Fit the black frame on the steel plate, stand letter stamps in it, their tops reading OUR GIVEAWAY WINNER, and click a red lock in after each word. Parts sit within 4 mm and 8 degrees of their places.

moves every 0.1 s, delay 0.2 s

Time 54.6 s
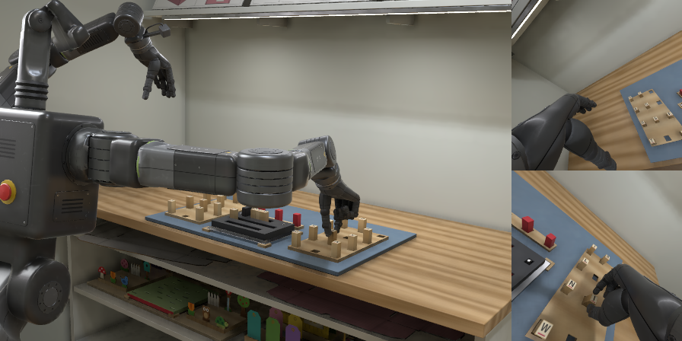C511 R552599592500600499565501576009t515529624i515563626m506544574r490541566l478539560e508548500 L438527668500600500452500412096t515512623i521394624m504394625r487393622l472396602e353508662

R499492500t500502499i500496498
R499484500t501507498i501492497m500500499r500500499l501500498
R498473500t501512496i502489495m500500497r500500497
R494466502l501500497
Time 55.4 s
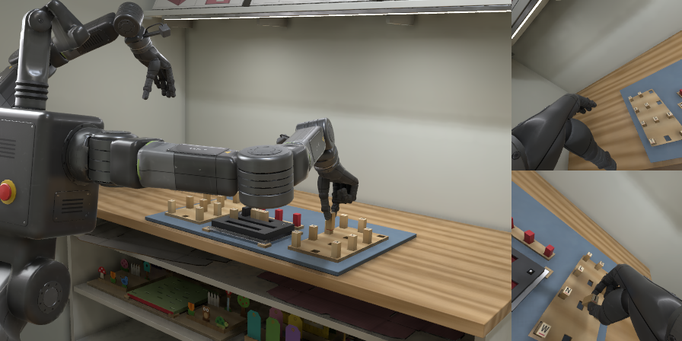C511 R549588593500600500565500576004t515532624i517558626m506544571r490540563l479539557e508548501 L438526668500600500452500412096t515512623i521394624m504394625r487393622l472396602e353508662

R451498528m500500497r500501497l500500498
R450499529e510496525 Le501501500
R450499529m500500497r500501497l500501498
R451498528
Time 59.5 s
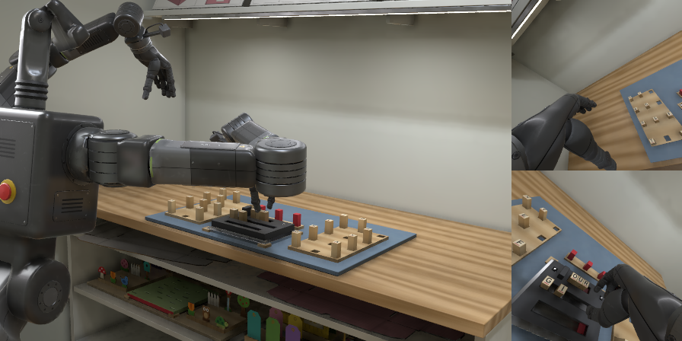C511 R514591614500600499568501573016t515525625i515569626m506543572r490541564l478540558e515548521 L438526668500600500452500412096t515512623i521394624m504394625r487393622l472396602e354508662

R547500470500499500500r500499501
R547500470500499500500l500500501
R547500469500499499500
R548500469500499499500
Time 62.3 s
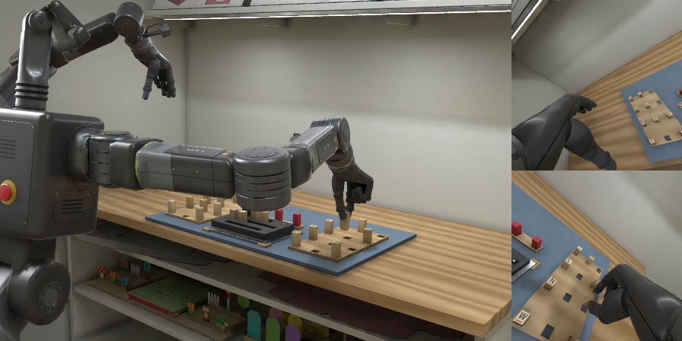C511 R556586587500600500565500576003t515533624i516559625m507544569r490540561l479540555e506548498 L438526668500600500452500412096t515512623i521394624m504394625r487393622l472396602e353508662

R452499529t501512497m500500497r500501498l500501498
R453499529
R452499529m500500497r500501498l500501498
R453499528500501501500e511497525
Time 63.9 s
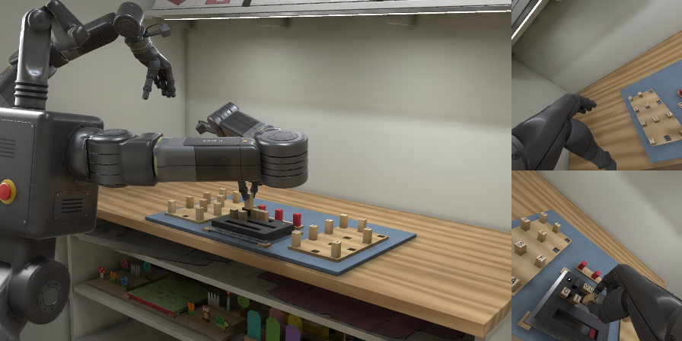C511 R502585621500600500566501575003t515534624i516559625m507545563r490543556l478542551e517545530 L438526668500600500452500412096t515512623i521394624m504394625r487393622l472396602e354508662

R498520499
R498518500
R498515500
R497512501
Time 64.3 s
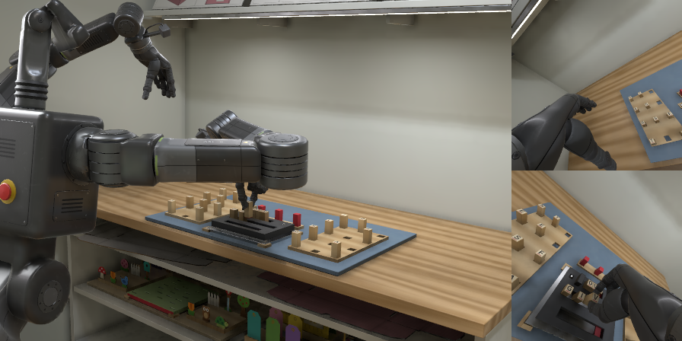C511 R502592621499600498568502573003t515534624i516559625m507545563r490543556l478542551e517547531 L438527668500600500452500412096t515512623i521394624m504394625r487393622l472396602e353508662

R494508503
R492503506
R491500507
R492499506
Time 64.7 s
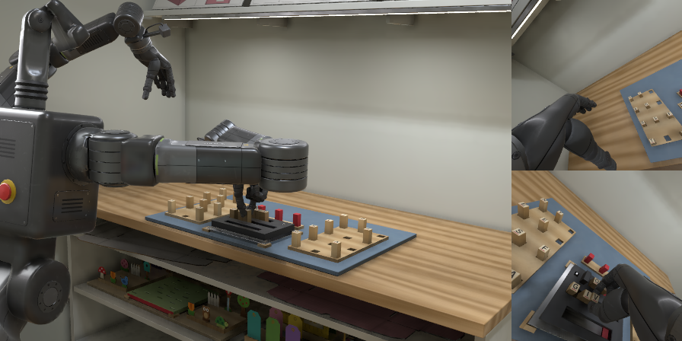C511 R500596622499600498568502573003t515534624i516559625m507545563r490543556l478542551e517549532 L438527668500600500452500412096t515512623i521394624m504394625r487393622l472396602e353508662

R495501503
R498503501
hold
hold
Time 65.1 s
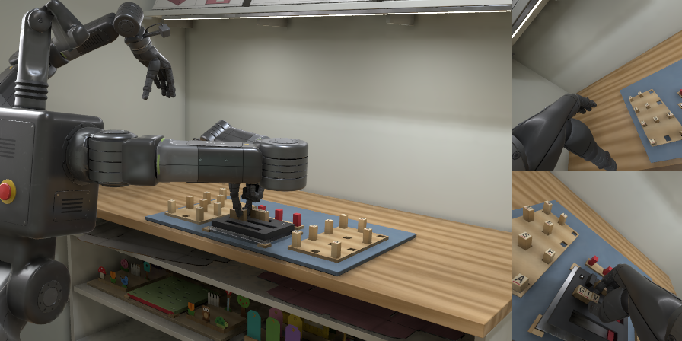C511 R498597624499600498568502573004t515534624i516560625m507545563r490543556l478542551e517549536 L438527668500600500452500412096t515512623i521394624m504394625r487393622l472396602e353508662

hold
Rt502509497i501491497
Rt500503499i500497499
Rt500499500i500501500
R498498499t500499500i500501500
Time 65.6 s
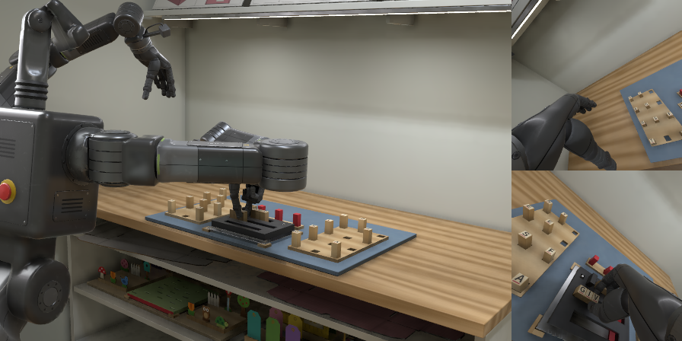C511 R498598624499600498568502573004t515533624i516560625m507545563r490543556l478542551e517549536 L438527668500600500452500412096t515512623i521394624m504394625r487393622l472396602e354508662

Rt500498500i500502500
R498497499t500498500i500502500
R498492498t501495500i500505500m500500502r500499501l500499501
R498487499t500494500i499506500r500497503l500500503
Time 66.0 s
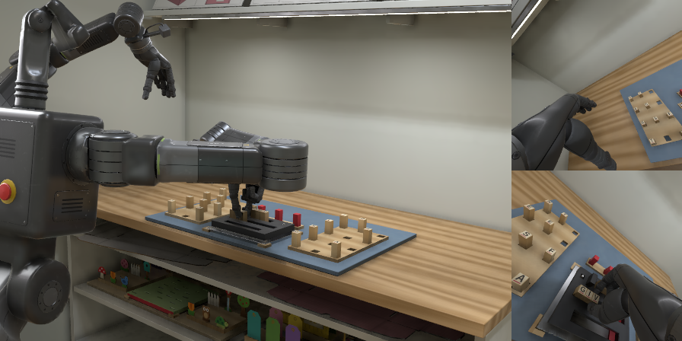C511 R498598624499600498568502573007t515531625i516562626m507545563r490543556l478542551e517549536 L438527668500600500452500412096t515512623i521394624m504394625r487393622l472396602e354508662

R497483504t500496500m500499507r500498506l500499503e500491506
R494483512500499500500m500499504r500499504l501498506
R489488527m499499506r500500503
R485495540501499499500m499500505r500500502l500500503
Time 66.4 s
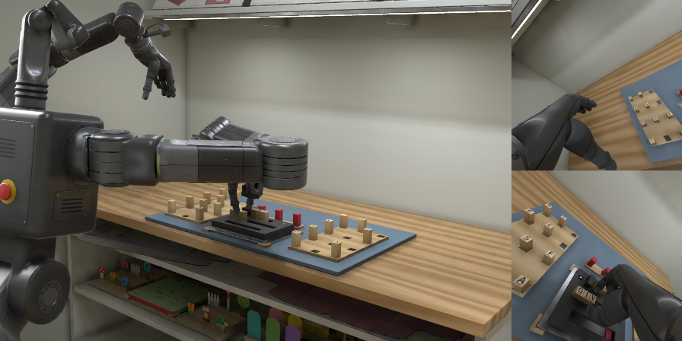C511 R498594624499600498568502573015t515526625i515568626m507544566r490540559l478541554e517548536 L438526668500600500452500412096t515512623i521394624m504394625r487393622l472396602e354508662

R483499550501499499500m500500505r500500502l500500502
R482501553501499500500m500500502r500500502
R480501554501499500500m500500502r500500502e486499554
R480501554501499500500r500500502e482498553
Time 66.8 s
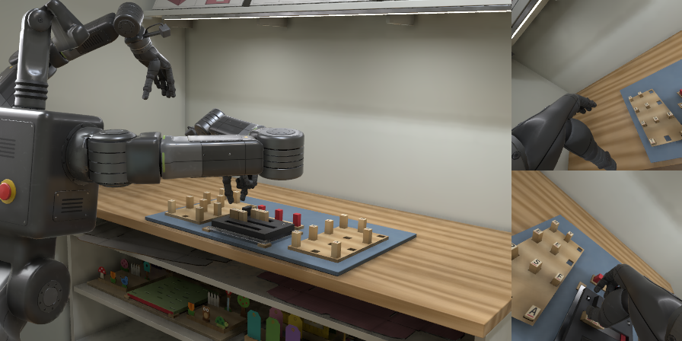C511 R493591639500600498567501574016t515525625i515569626m506543573r490540563l478540558e516546553 L438527668500600500452500412096t515512623i521394624m504394625r487393622l472396602e353508662

R481500554501499499500e479499550
R482502551501499499500e477501546
R484506541
R489509529502499500500
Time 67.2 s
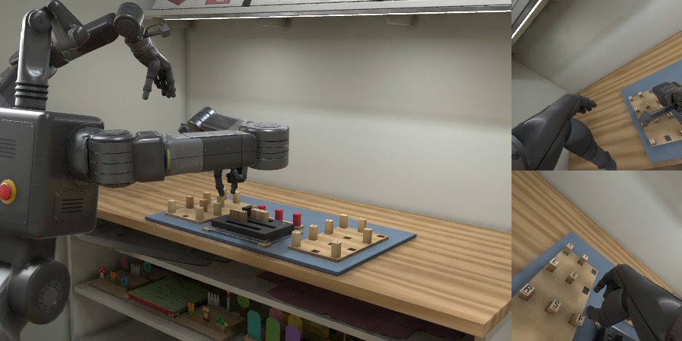C511 R486592661500600499566501575016t515525625i515569626m506543574r490540565l478539559e509546574 L438526668500600500452500412096t515512623i521394624m504394625r487393622l472396602e354508662

R495506515502499500500
hold
hold
hold
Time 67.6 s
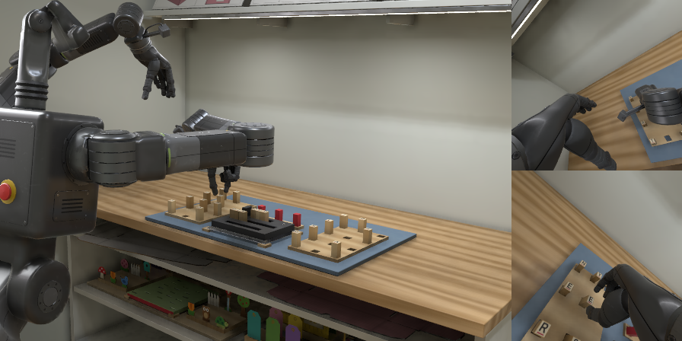C511 R481595675500600500565500576016t515525625i515569626m506543574r490540566l478539559e503548586 L438527669500600500452500412096t515512623i521394624m504394625r487393622l472396602e354508662

hold
hold
R499506499t500503500i500496500
R499512499t500506500i500494500
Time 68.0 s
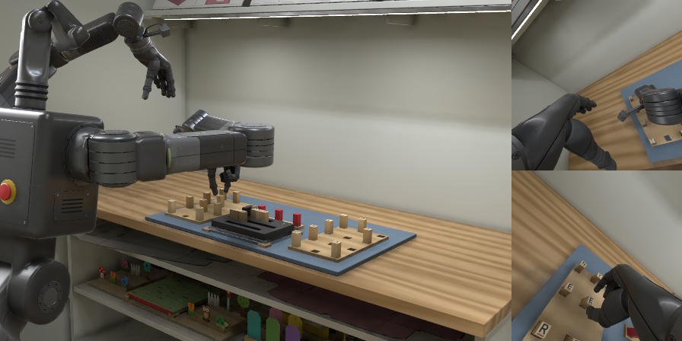C511 R481595675500600500565500576016t515525625i515569626m506543574r490540566l478539559e503548585 L438527668500600500452500412096t515512623i521394624m504394625r487393622l472396602e354508662

R500512499i500493500
R500506499t500505500i501493500
R499502499t500505500i501493500
R499499499t500505500i501493500
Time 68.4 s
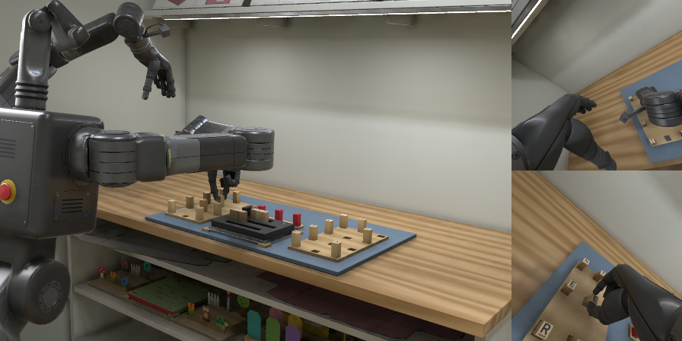C511 R481599675500600500565500576007t515531625i515562626m506543574r490540566l478539559e503550585 L438527668500600500452500412096t515512623i521394624m504394625r487393622l472396602e354508662

R499493500t501504499i501495499m500500499
R499485500t501508497i501492496m500500497r500501498l501500499
R499475499t501512496i502488495r500500497l501500497
R500469495t501512496m500500497r500500497e501483498
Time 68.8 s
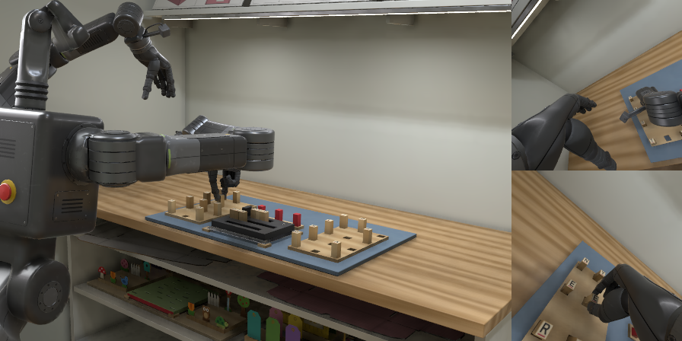C511 R481598675500600500565500576004t515532625i516559627m506543574r490540566l478539559e503550585 L438527668500600500452500412096t515512623i521394624m504394625r487393622l472396602e354508662

R506470482m500500497r500500497l501500497
R512476467m500500497r500500497
R517486456m500500497r500500497l500501498
R518494453m500500497r500501497l500500498
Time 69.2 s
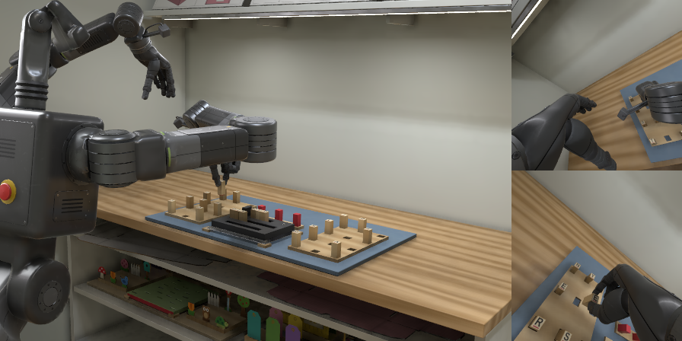C511 R483587670500600501565499576003t515533624i516559626m506544570r490540562l479539556e504544583 L437527669500600500452500412096t515512623i521394624m504394625r487393622l472396602e354508662

R519499451
R519500451m500500497r500501498l500501498e516501452
R518499451e513501450
R517499452499500500500m500500497r500501498l500501498e509501451
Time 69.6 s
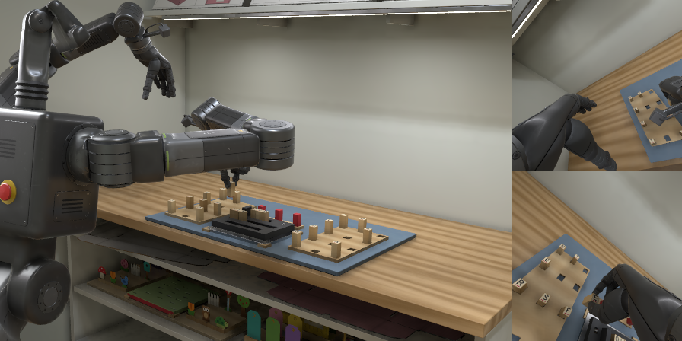C511 R490585651500600501565499576003t515533624i516559626m506544567r490541558l479540553e513544565 L438527668500600500452500412096t515512623i521394624m504394625r487393622l472396602e354508662

R517499452e506502449
R516499455
R514499461m500501499r499501499l500501499
R511499470499501500500
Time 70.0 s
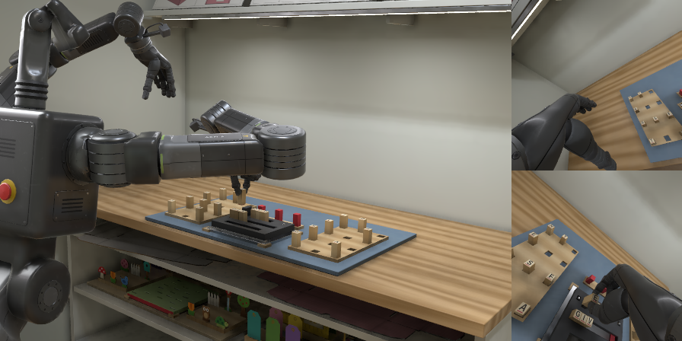C511 R498585631500600501565499576003t515533624i516559626m507544563r490542556l478541551e517545544 L438526668500600500452500412096t515512623i521394624m504394625r487393622l472396602e354508662

R505499483
R501499494
hold
hold
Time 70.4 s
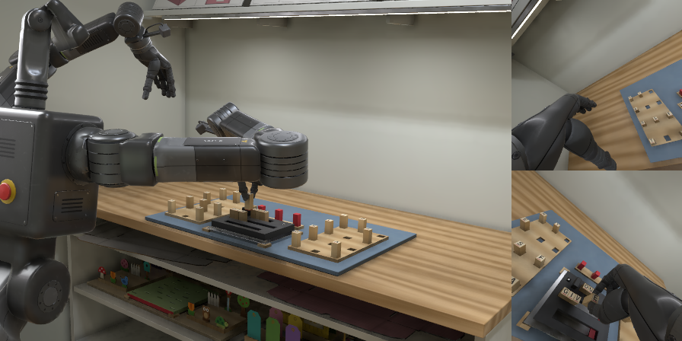C511 R502585621500600500566500575004t515533624i516559626m507545563r490543556l478542551e517546530 L438527668500600500452500412096t515512623i521394624m504394625r487393622l472396602e353508662

hold
R499507499501502499500
R499515499501504499500
R498519499
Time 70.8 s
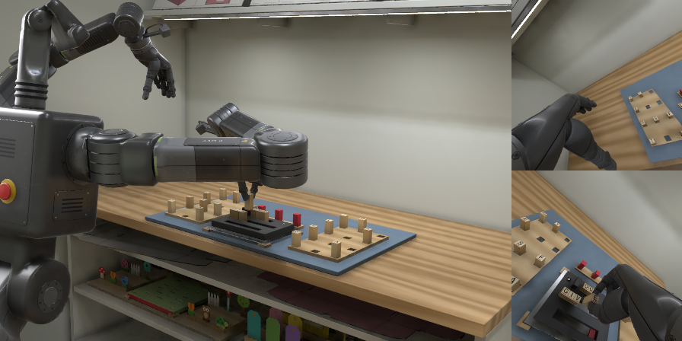C511 R502585621500600500566500575004t515533624i516559626m507545563r490543556l478542551e517546530 L438527668500600500452500412096t515512623i521394624m504394625r487393622l472396602e353508662

R498517501500502499500
R498516501
R497514501
R497512500
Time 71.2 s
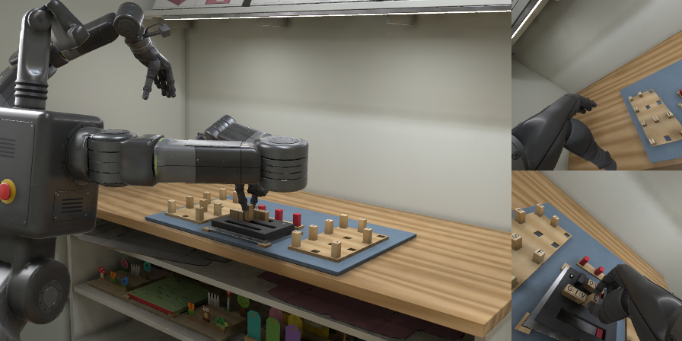C511 R502593621501600500569499573004t515533624i516559626m507545563r490543556l478542551e517548530 L438527668500600500452500412096t515512623i521394624m504394625r487393622l472396602e353508662

R498508500
hold
hold
Rt502508498i501492498
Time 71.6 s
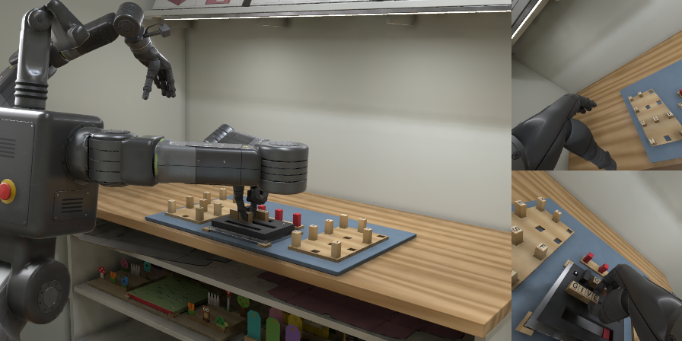C511 R501598621502600500569499573004t515533624i516559626m507545563r490543556l478542551e517550531 L438526668500600500452500412096t515512623i521394624m504394625r487393622l472396602e353508662

R499499500t500503499i500497499
Rt500499500i500501500
Rt500499500
R498498499t500498500i500502500
R497497499t500498500i500502500
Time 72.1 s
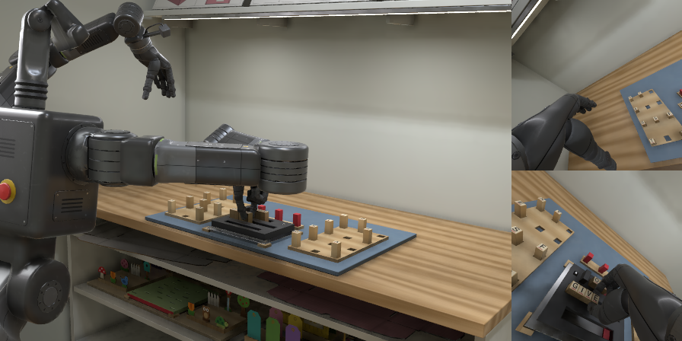C511 R501598621502600500569499573006t515531624i516560626m507545563r490543556l478542551e517550531 L438527668500600500452500412096t515512623i521394624m504394625r487393622l472396602e354508662

R497492499t500495500i499507500m500500502r500499502l500499501
R497487499t500495500i499507500r501497503
R495483501500499500500t500497500m500499507r500499506l500499504
R489484504m500499504r500499504l501497505
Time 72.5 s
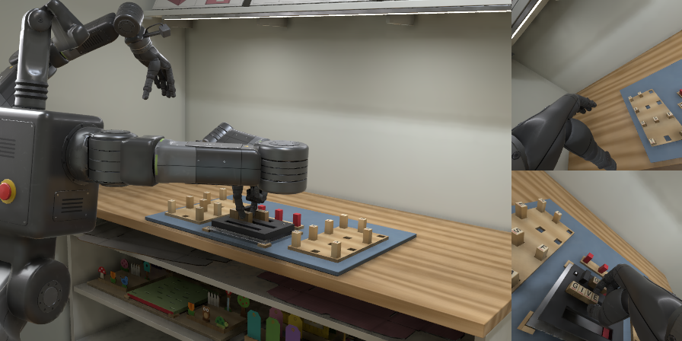C511 R501596621502600500569499572012t515527624i515565626m507545564r490542557l478541551e517550531 L438527668500600500452500412096t515512623i521394624m504394625r487393622l472396602e354508662

R478489512500498500500m500499507l501499506e501493523
R466495518m500500505r500500502e501494535
R459499522500498500500m500500505r500500502l500501503e499495544
R456501524r500500502
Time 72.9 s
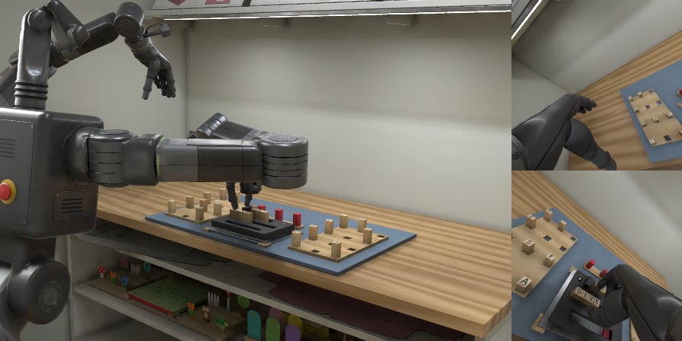C511 R495591624501600501567499574015t515525624i515569626m507543571r490540562l478539557e517547535 L438527668500600500452500412096t515512623i521394624m504394625r487393622l472396602e353508662

R455502525500499501500r500500502l501500501
R456502524500499501500r500500502
R465505518500498501500r500500502
R475509512
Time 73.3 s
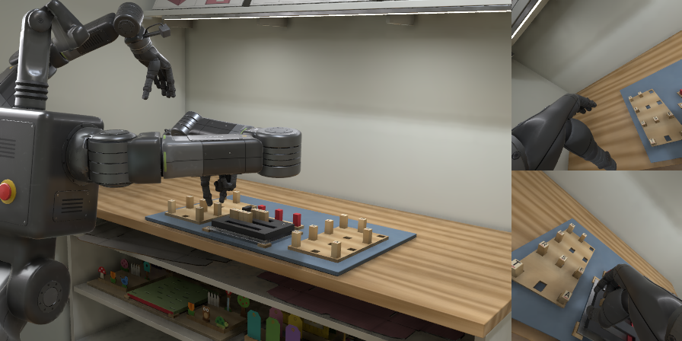C511 R478592635500600501566499575015t515525624i515569626m507543574r490540564l479540559e516546555 L438527668500600500452500412096t515512623i521394624m504394625r487393622l472396602e354508662

R488507506500499500500
R495502502
hold
hold
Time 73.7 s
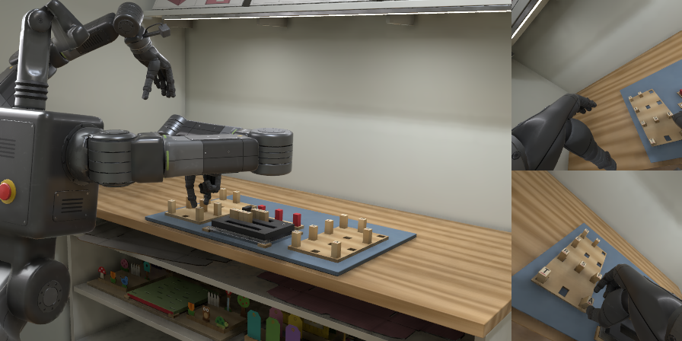C511 R469595639500600500565500576015t515525624i515569626m507543574r490540566l479540559e512548567 L438527668500600500452500412096t515512623i521394624m504394625r487393622l472396602e354508662

hold
R499506499t500505500i500493500
R499512499
R499511499t501505500i501493499
R499506500t500504500i501493500
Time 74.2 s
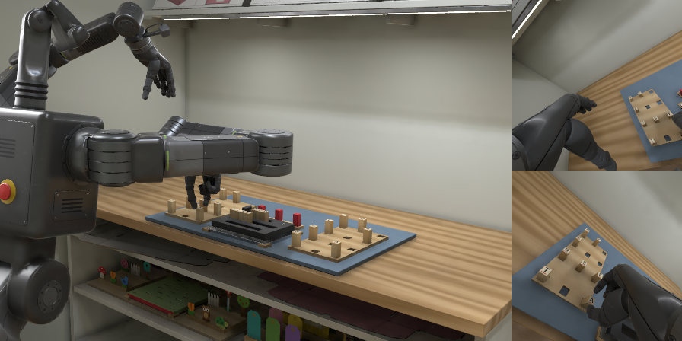C511 R469597639500600500565500576011t515528624i515565626m507543574r490540566l479540559e512549567 L438527668500600500452500412096t515512623i521394624m504394625r487393622l472396602e354508662

Rt500504500i501494500
R499499500t500501500i500499500
R499492500t501505499i501495498m500500499r500500499e500493500
R500484499t501509497i501491496m500500497r500500497l500500497
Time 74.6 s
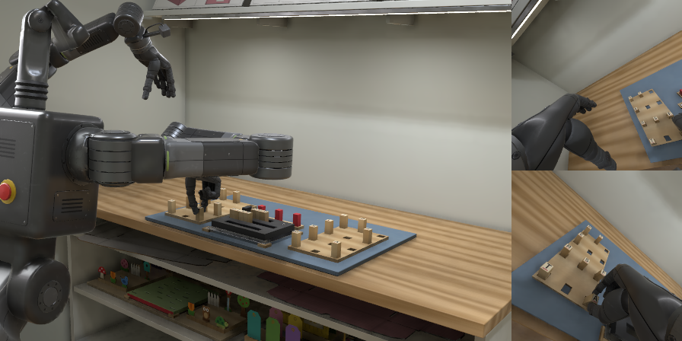C511 R469600639500600500565500576005t515531625i516559626m507543574r490540566l479540559e512551567 L438527668500600500452500412096t515512623i521394624m504394625r487393622l472396602e354508662

R500472499t501512496i501489496
R504466496m500500497r500500497
R519470488t501512497i502489497m500500497r500500497l501500498
R535480479i502488496m500500497l501501498
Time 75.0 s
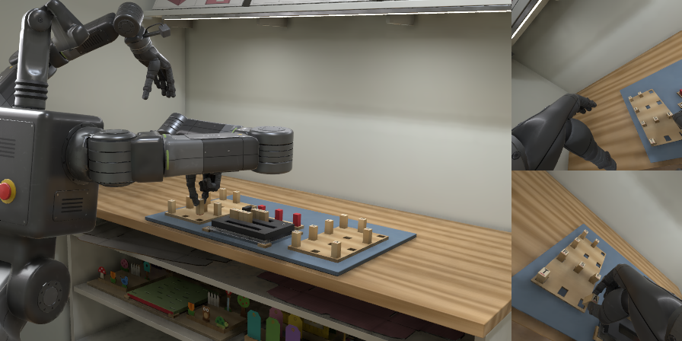C511 R469592639500600501565500576004t515532624i516558625m507543572r490540563l479540557e512547567 L438527668500600500452500412096t515512623i521394624m504394625r487393622l472396602e354508662

R547490473500501500500m500500497r500500497l501501498e513498443
R549496471m500500497l500500498
R549499471m500500497r500501497l500500498
R546499473
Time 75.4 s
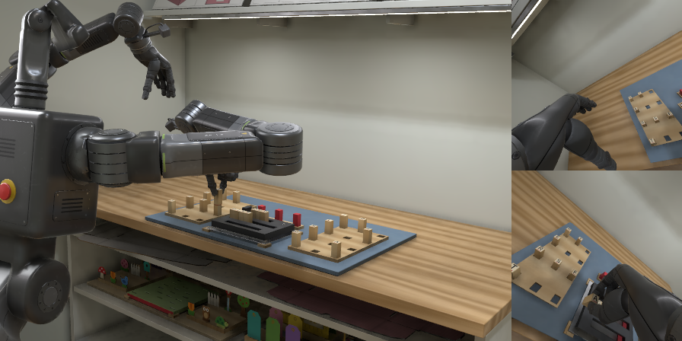C511 R484585630500600500565500576004t515532624i516558625m507544568r490540560l479541554e516544552 L438527668500600500452500412096t515512623i521394624m504394625r487393622l472396602e354508662

R539499477i502489496m500500497r500501498l500501498
R530499482
R516499490
R505499496m500501499r499501499l500501499
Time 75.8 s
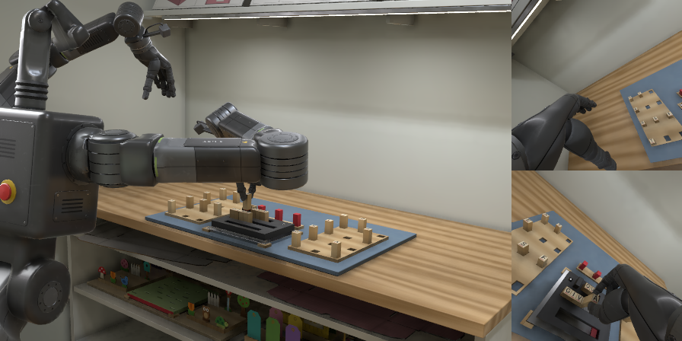C511 R502585620500600500565500576004t515532624i516558625m507544564r490541557l479541552e517546530 L438526668500600500452500412096t515512623i521394624m504394625r487393622l472396602e354508662

hold
hold
Rr500502500
R499503499499502500500
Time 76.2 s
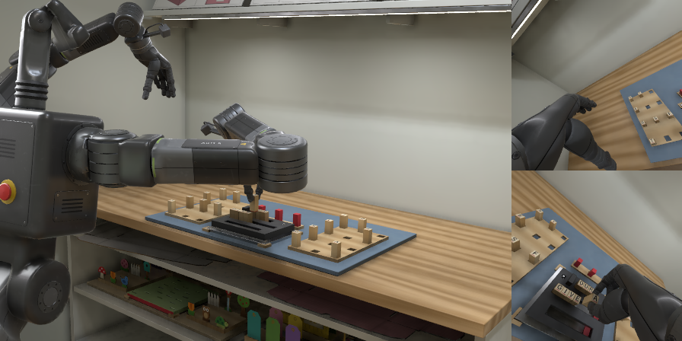C511 R505585618500600500565500576004t515532624i516558625m507545563r490542556l478542551e516547525 L438527668500600500452500412096t515512623i521394624m504394625r487393622l472396602e353508662

R499510500499504500500
R498517501499504500500
R498518501
R498516500500501499500
R497515500
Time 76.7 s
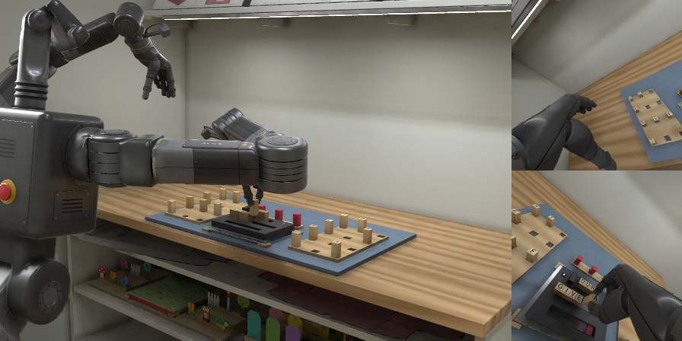C511 R505589618500600499568501573004t515532624i516558625m507545563r490543556l478542551e516548527 L438527668500600500452500412096t515512623i521394624m504394625r487393622l472396602e354508662

R497513501
R498510501
R499506500
R499501500500500500500
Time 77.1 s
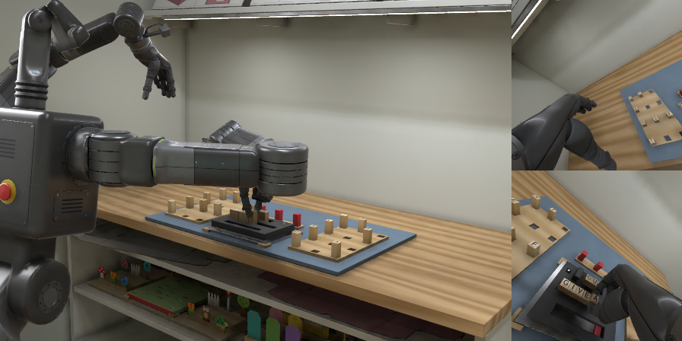C511 R505596619500600499569500573004t515532624i516558625m507545563r490543556l478542551e516550527 L438527668500600500452500412096t515512623i521394624m504394625r487393622l472396602e353508662

hold
hold
Rt502509497i501492497
Rt500503499i500497499
Rt500499500i500501500
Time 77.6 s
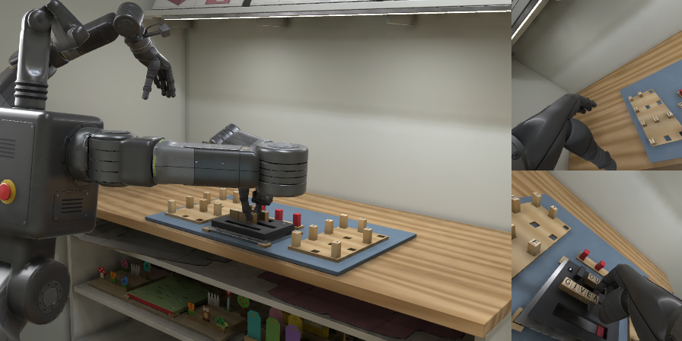C511 R505598619500600499569501573004t515532624i516558625m507545563r490543556l478542551e517550527 L438527668500600500452500412096t515512623i521394624m504394625r487393622l472396602e354508662

R499498499t500499500i500501500
R498498498t500498500i500502500
R497497498t500498500i500502500e500496499
R497492498t500495500i499507500m500500502r500499501l500499501
R498486498i499507500m500500504r500500503l500500503
R502483495500499500500m500499504r500499504l500499504
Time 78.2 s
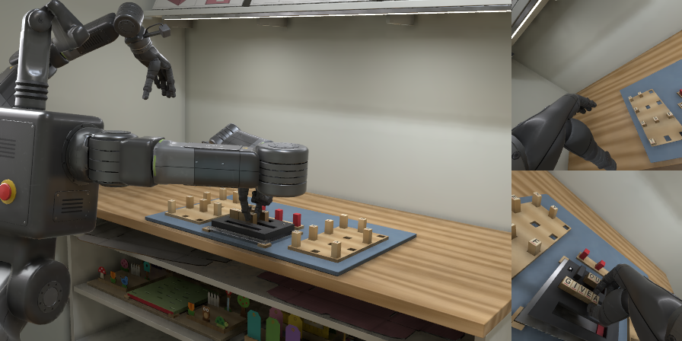C511 R504598619500600499569501573008t515529624i516561625m507545563r490543556l478542551e516550527 L438527668500600500452500412096t515512623i521394624m504394625r487393622l472396602e354508662

R507484490m499498505r500499503l501498506
R517489479500499500500m499499505r500498506
R525495468500498500500m500500503l500500502
R531499460m500500502r500498503l500500502
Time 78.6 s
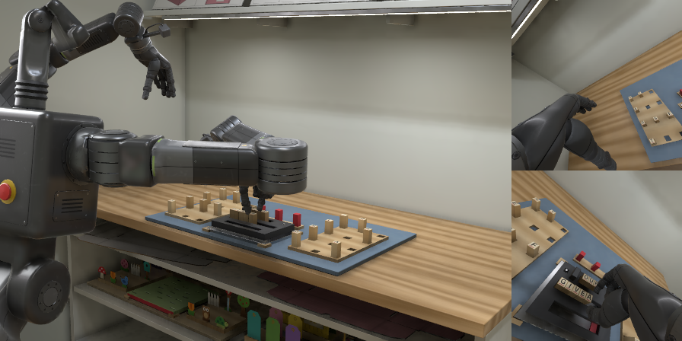C511 R505592617500600499568501573015t514525624i515568625m507543568r490542560l478541555e516548524 L438527668500600500452500412096t515512623i521394624m504394625r487393622l472396602e353508662

R534501457501498500500m500500502r500500502
R535502457m500500502r500500501
R534502459500499500500m500500502l501499501
R527505468500499500500m500501502
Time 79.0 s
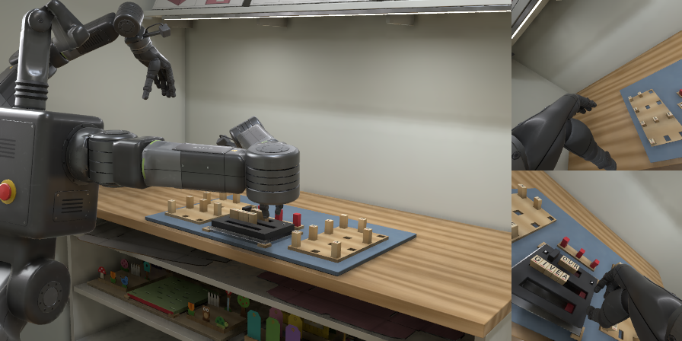C511 R518592602500600499566500575015t514525624i515568626m506543572r490540565l478540559e510548505 L438526668500600500452500412096t515512623i521394624m504394625r487393622l472396602e354508662

R518509477500498500500e487502480
R508507488
hold
hold
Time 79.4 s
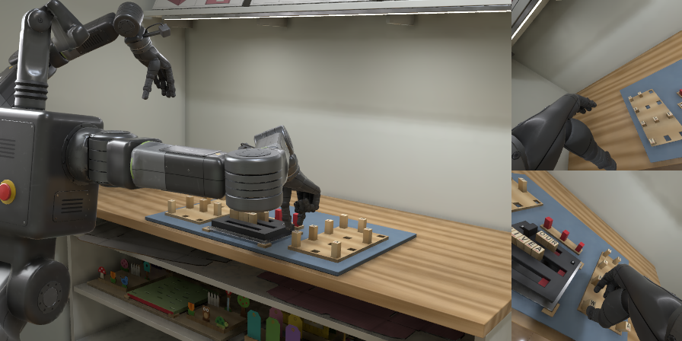C511 R529594588500600500565500576016t514525624i515568626m507543574r490540566l479539560e502548492 L438526668500600500452500412096t515512623i521394624m504394625r487393622l472396602e353508662

hold
hold
R499505500t500503500i500497500
R499511500t500505500i500494500
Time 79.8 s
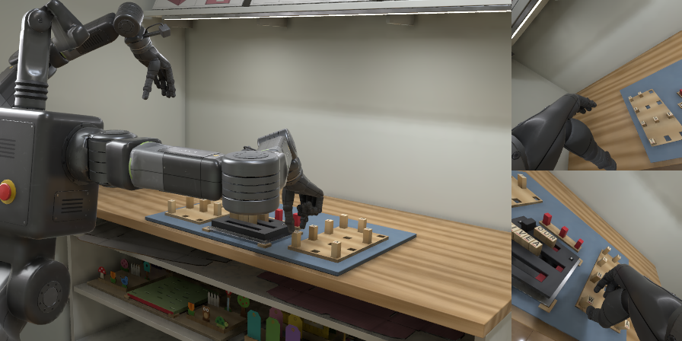C511 R530595587500600500565500576016t514525624i515568626m507544574r490540566l479539560e502548491 L438527668500600500452500412096t515512623i521394624m504394625r487393622l472396602e353508662

R499511500
R499506500t501505500i501494500
R499502500i501494500
R498499500t500504500i500494500
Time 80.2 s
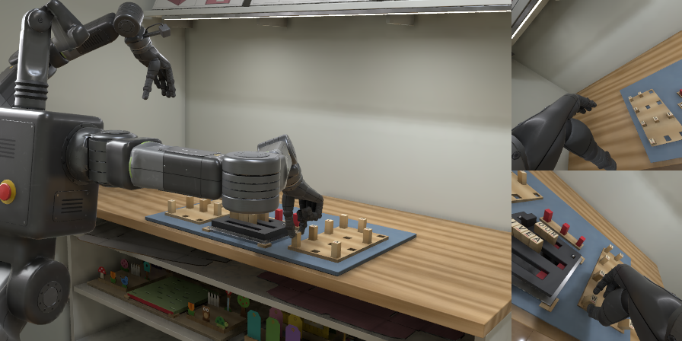C511 R530599587500600499565501576009t515529624i515564626m507544574r490540566l479539560e502548491 L438527668500600500452500412096t515512623i521394624m504394625r487393622l472396602e353508662

R498493500t500501499i500498499
R499485500t501506498i501495498m500500499r500500499l500500499
R499475500t501510497i502491497m500500497r500500497l500500497
R496468503t501512497i502489497l501500497
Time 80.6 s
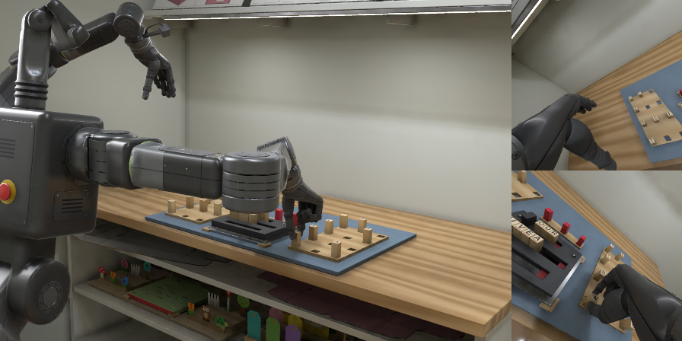C511 R530599587500600500565500576005t515531625i516559626m506544574r490540566l479539560e502548491 L438527668500600500452500412096t515512623i521394624m504394625r487393622l472396602e353508662

R487470514500501500500t501511497m500500497r500500497
R478477526t501511497i501489496m500500497r500500497l501501497
R471486536m500500497
R469494540m500500497r500500497l500500498
